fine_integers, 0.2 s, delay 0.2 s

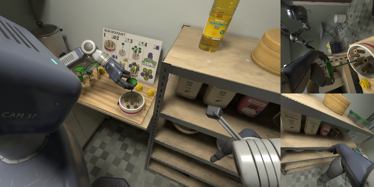R 422 -241 285, 9 14 -99, 98 -18 7, 96, tips 15 -12 123, 21 106 124, 4 106 125, -13 107 122, -28 104 102. L 426 231 220, 73 -35 -59, 43 90 -1, 58, tips 15 -10 124, 24 -83 126, 7 -83 125, -10 -43 56, -22 -42 51. Base. Camera 97 -196 699, 47 50 -72, 75 -66 3
42152,-24090,28510,-23598,-19785,-2527,9600,1497,-1205,12306,2110,10565,12424,396,10632,12533,-1253,10668,12163,-2813,10436,10223,42577,23055,22008,4810,21588,-2570,5835,1478,-995,12438,2412,-8311,12562,658,-8347,12542,-1033,-4308,5551,-2198,-4170,5056,0,0,0

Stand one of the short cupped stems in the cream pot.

42139,-24074,28519,-23591,-19778,-2532,9600,1492,-1200,12307,2112,10562,12425,393,10631,12533,-1256,10666,12164,-2815,10434,10224,42598,23062,22951,4810,21589,-2571,6514,1476,-678,12436,2412,-8729,12561,659,-8664,12542,-997,-4021,6143,-2091,-3839,5636,-6,6,-3
